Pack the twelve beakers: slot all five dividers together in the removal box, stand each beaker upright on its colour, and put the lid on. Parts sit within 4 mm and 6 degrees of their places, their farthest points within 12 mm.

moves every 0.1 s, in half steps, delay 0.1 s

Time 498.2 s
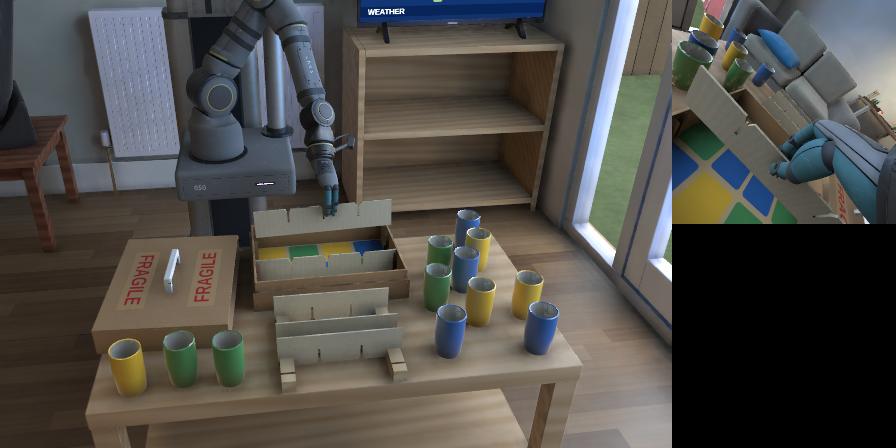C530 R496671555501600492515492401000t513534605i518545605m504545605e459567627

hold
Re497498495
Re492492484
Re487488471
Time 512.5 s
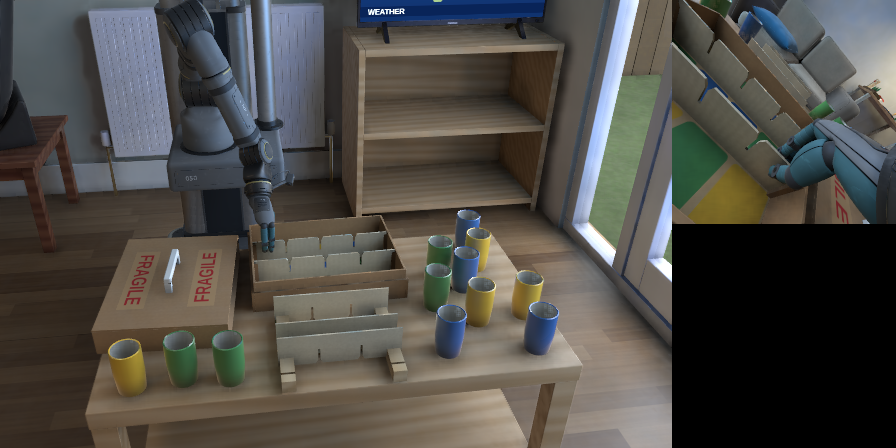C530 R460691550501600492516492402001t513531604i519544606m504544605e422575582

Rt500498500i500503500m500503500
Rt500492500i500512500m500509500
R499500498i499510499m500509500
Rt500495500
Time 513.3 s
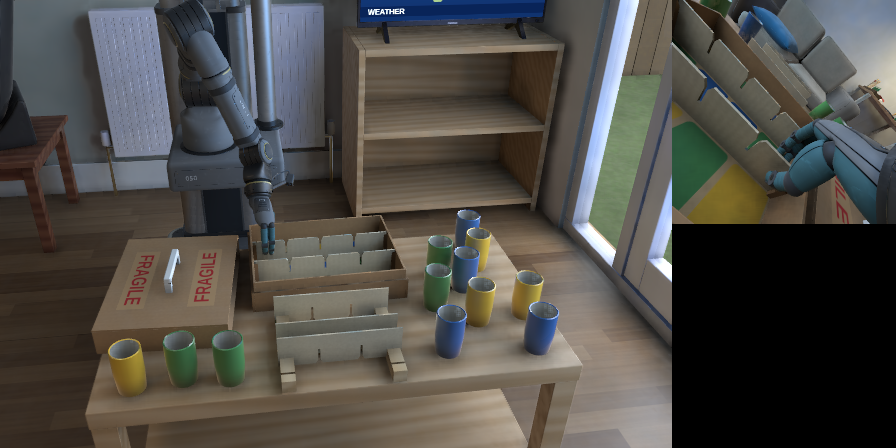C530 R460691550501600492516492402020t513523604i518556605m504555605e422575582

R498430501
R498418501
R500420500
R500438500
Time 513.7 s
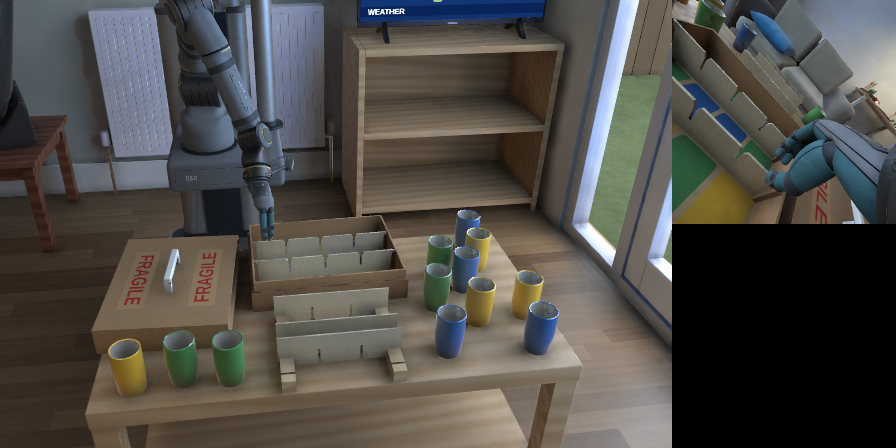C530 R460680550501600492516492402020t513523604i518555605m504555605e421567591

R500462500
hold
hold
hold
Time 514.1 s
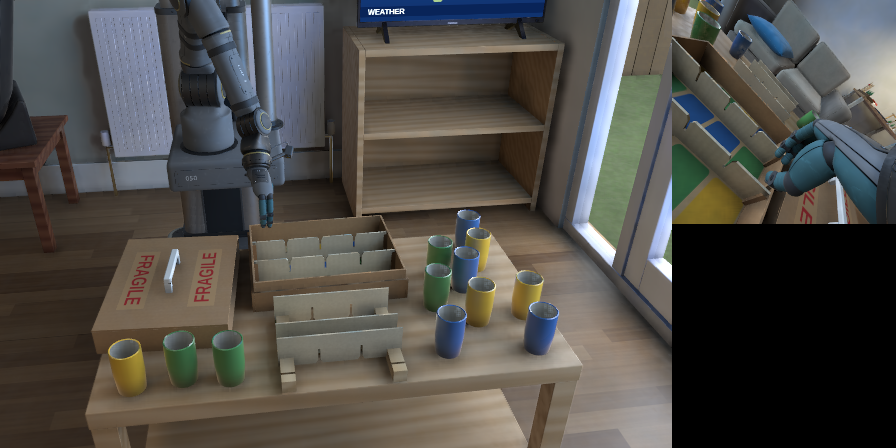C530 R460674550501600492516492402020t513523604i518555605m504555605e420561601

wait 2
B502501500
B504501500
B506502500
R499500498 B508502500
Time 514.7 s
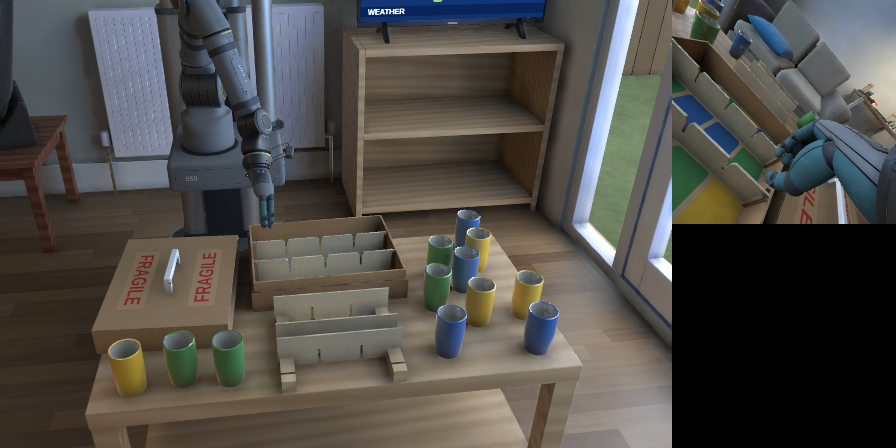C530 R461674549501600492516492402020t513523604i518555605m504555605e421561601

B509503500
B510504500
B510504500
B510503500
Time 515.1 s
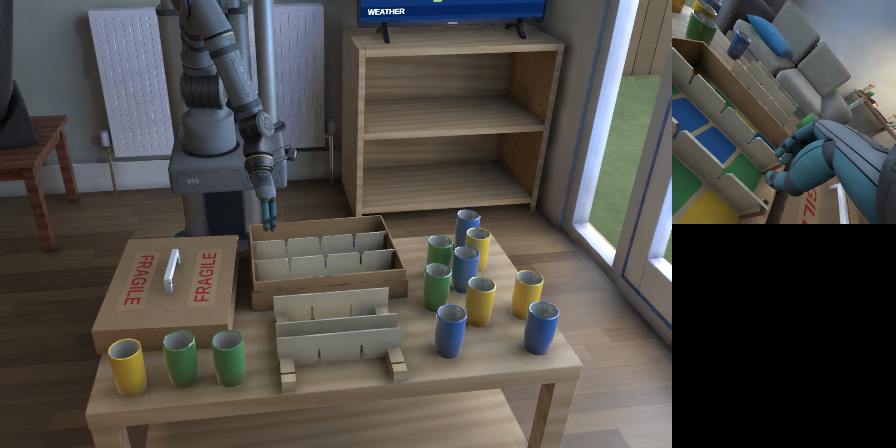C530 R463674546501600492516492402020t513523604i518555605m504555605e422561597

B509503500
B508503500
B507503500
B506502500
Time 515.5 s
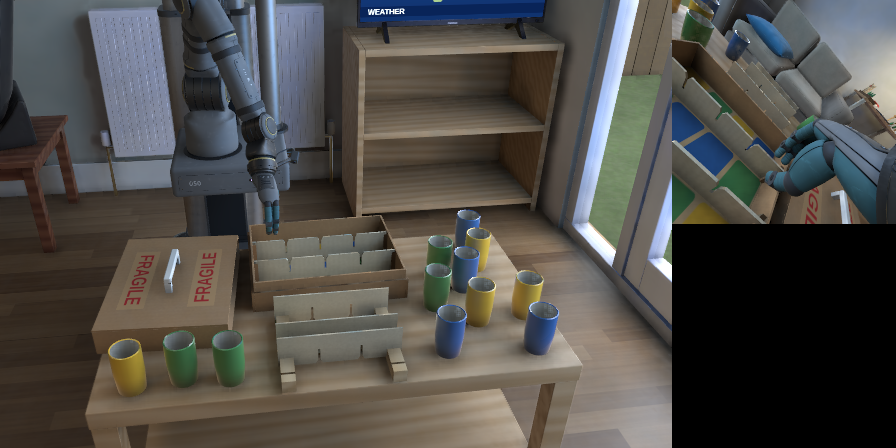C530 R464674542501600492516492402020t513523604i518555605m504555605e424561594

hold
B502500500
hold
B501500500
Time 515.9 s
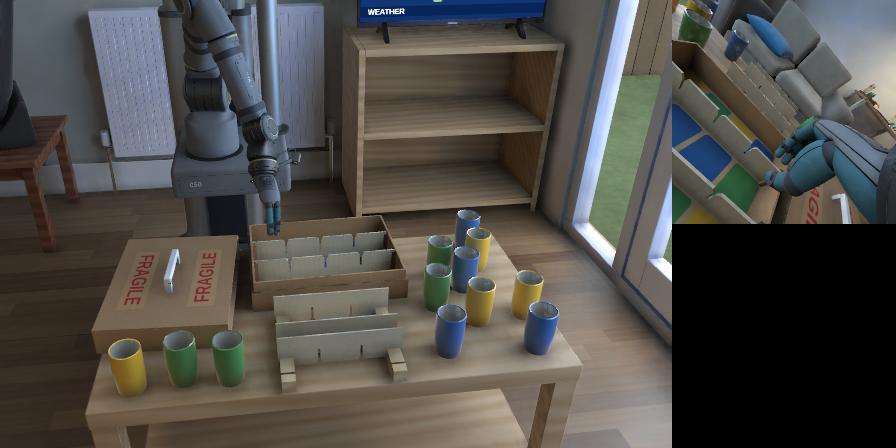C530 R465674541501600492516492402020t513523604i518555605m504555605e425561592

B502501500
B503501500
B504502500
B505502500
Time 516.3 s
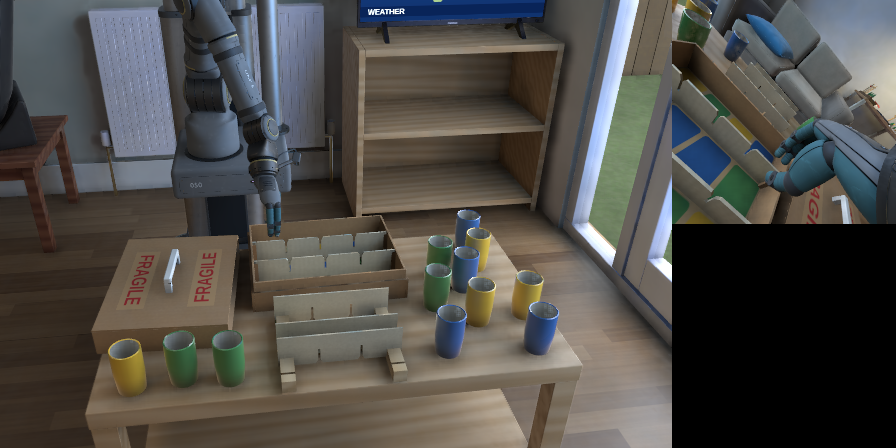C530 R465674540501600492516492402020t513523604i518555605m504555605e425561592

B505502500
B505501500
B505501500
B505502500
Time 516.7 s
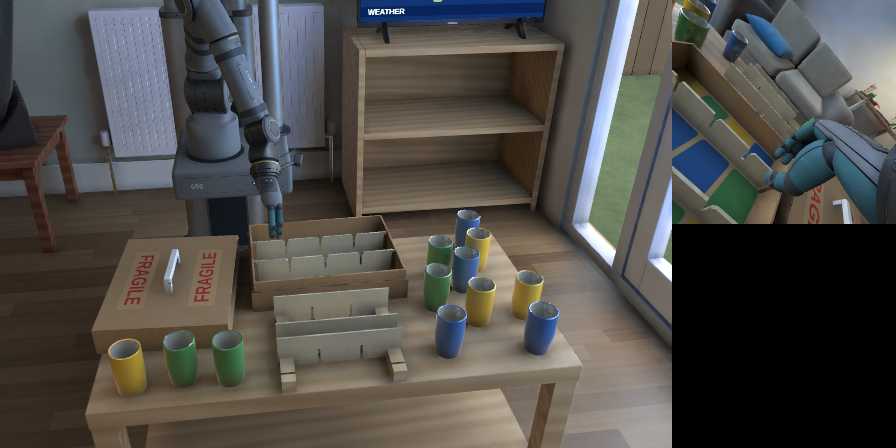C530 R466674538501600492516492402020t513523604i518555605m504555605e426561590

B505502500
B504501500
B503501500
B502501499
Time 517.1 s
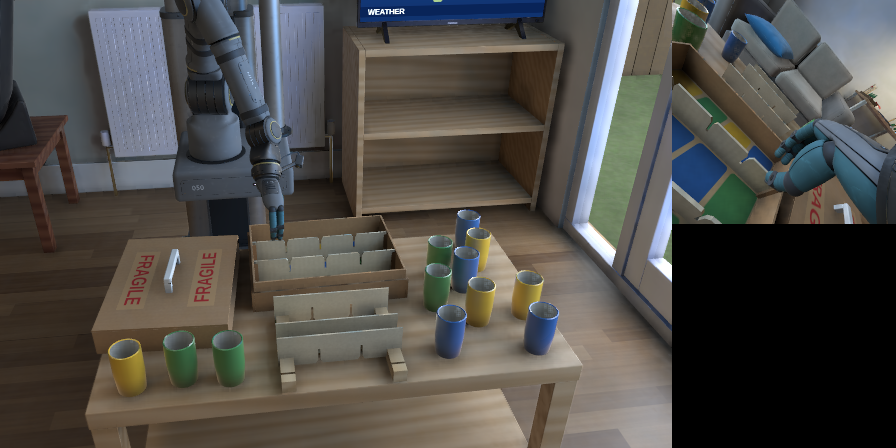C530 R467674536501600492516492402020t513523604i518555605m504555605e427561588

hold
hold
hold
R513504482t500503500i500498500m499498500
R530508462t500506499i500495499m500499500
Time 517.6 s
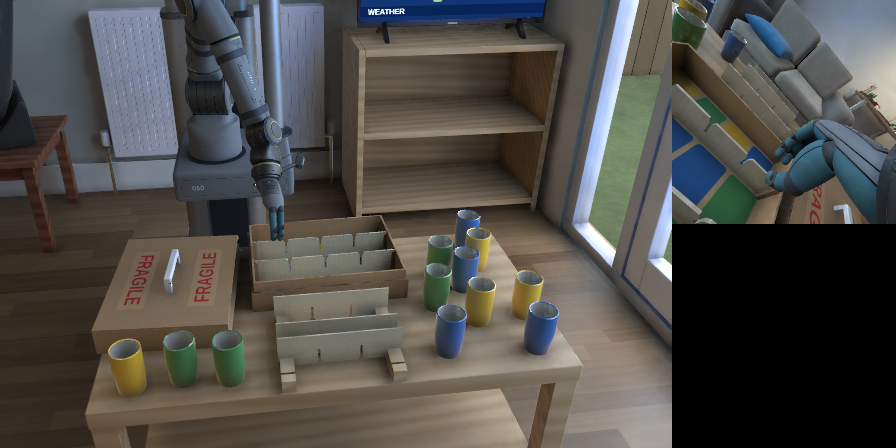C530 R467674536501600492515492402020t513523604i518555605m504555605e427561587

R553514433t500501501i500498500
R569518411502502499500t500505499i500496499m500499500
R582522396t501512497i500492498m500496499
R586524391t500499500i500501500m500500501
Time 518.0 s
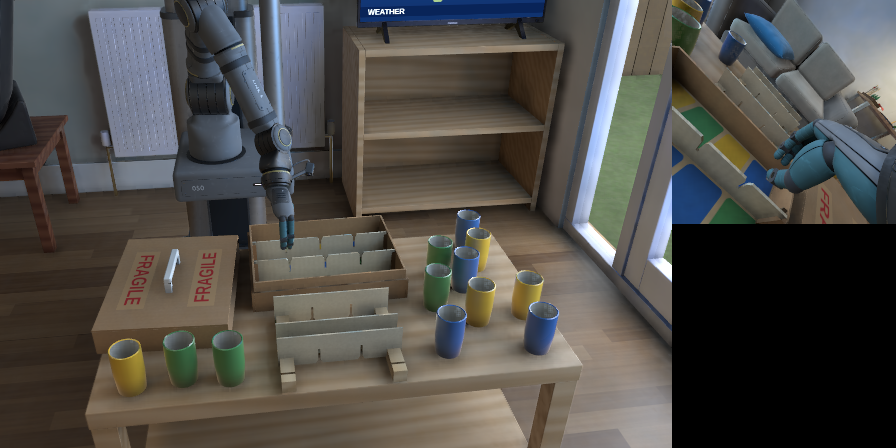C530 R475676527501600492515492401014t513526604i518552605m504554605e429566579

R586526391500502500500m500501501
R584526395t499493502
R571526410
R554524430
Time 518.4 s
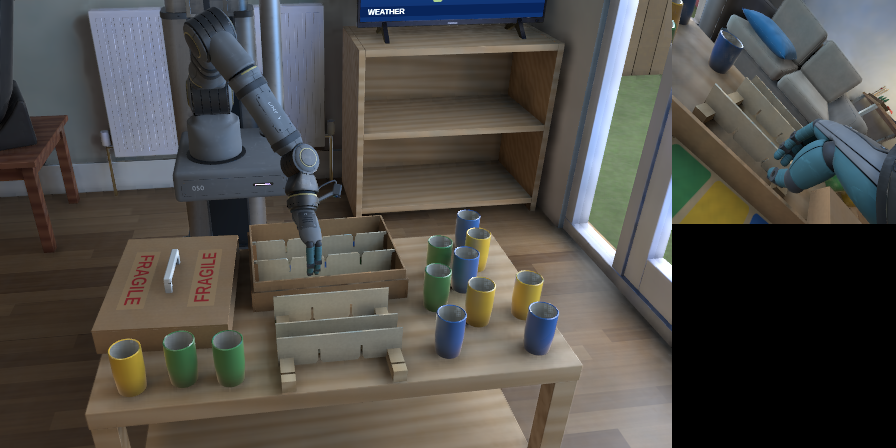C530 R489680509500600493514493401013t513527604i518552605m504553606e436578566

R531516460
hold
R504500494
hold
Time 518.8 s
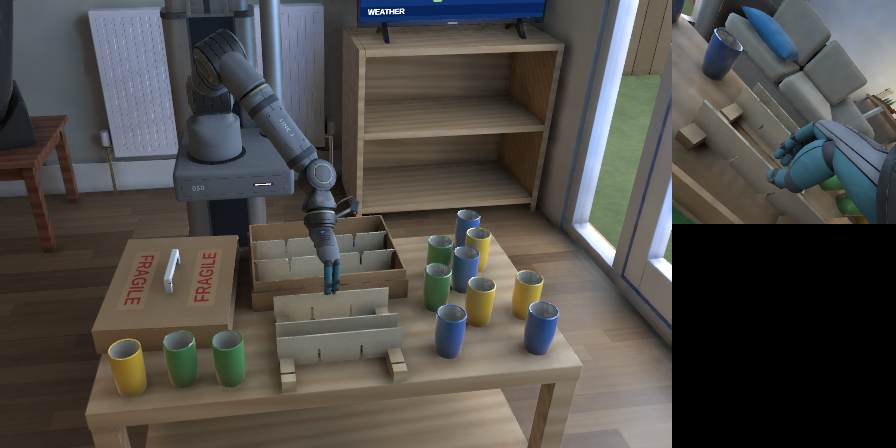C530 R496683501500600493514493401015t513525605i518553605m504553606e440586562

hold
hold
R500516500
R500532500t500504500i500498501m500497500
R500542500t500506500i500496501m500494500
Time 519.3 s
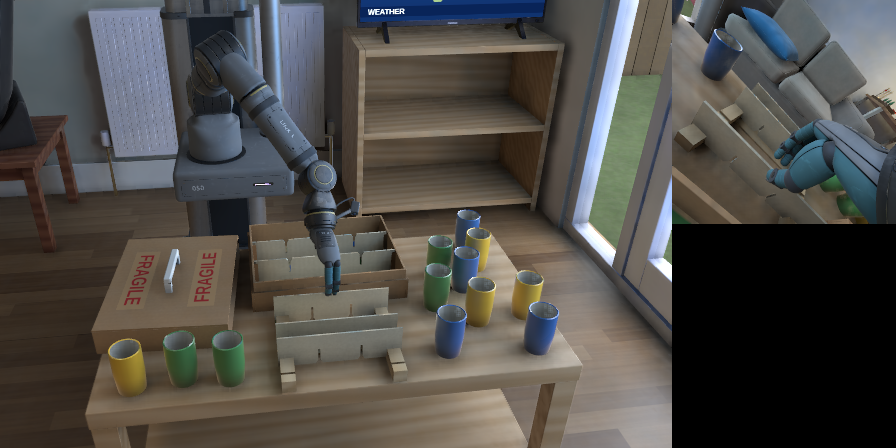C530 R496685500501600493514493401015t513526605i518553605m504553606e441587561

R500538500t500506500i500495500
R500524500t500505500i500493500m500494500
R499512498t500505500i500493500m500494500
Rt500505500i500493500m500494500
